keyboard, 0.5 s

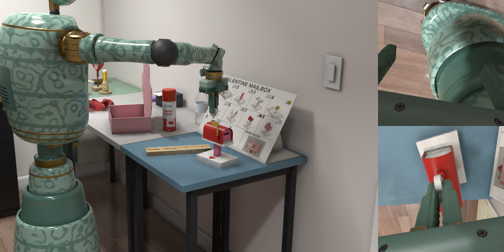R 96 498 1925, 0 100 0, 76 0 65, 6. L -530 782 2181, 0 100 0, 55 0 -83, 110. Base. Camera 1484, 0 28 96, 100 0 0

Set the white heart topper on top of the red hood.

R> f3 x6
